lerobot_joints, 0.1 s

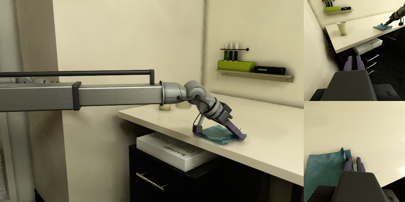R joints 33 218 218 12 -43 -17, 915 -695 761, 69 -28 -67, -37 -93 0, 14. L joints -27 15 15 0 -24 0, 628 -124 824, 81 -41 -41, -45 -89 0, 14. Torso joints 432. Camera 149 -1140 1068, 63 74 -22, 76 -65 0
{"right_j1.pos": 33.2, "right_j2.pos": 218.3, "right_j3.pos": 218.3, "right_j4.pos": 12.3, "right_j5.pos": -43.2, "right_j6.pos": -16.8, "right_grip.pos": 17, "left_j1.pos": -26.9, "left_j2.pos": 15.3, "left_j3.pos": 15.3, "left_j4.pos": 0.2, "left_j5.pos": -24.0, "left_j6.pos": 0.0, "left_grip.pos": 17, "t1.pos": 431.8}

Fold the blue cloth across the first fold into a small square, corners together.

{"right_j1.pos": 33.3, "right_j2.pos": 216.6, "right_j3.pos": 216.6, "right_j4.pos": 13.8, "right_j5.pos": -42.0, "right_j6.pos": -18.2, "right_grip.pos": 27, "left_j1.pos": -26.9, "left_j2.pos": 15.3, "left_j3.pos": 15.3, "left_j4.pos": 0.2, "left_j5.pos": -24.0, "left_j6.pos": 0.0, "left_grip.pos": 17, "t1.pos": 431.8}
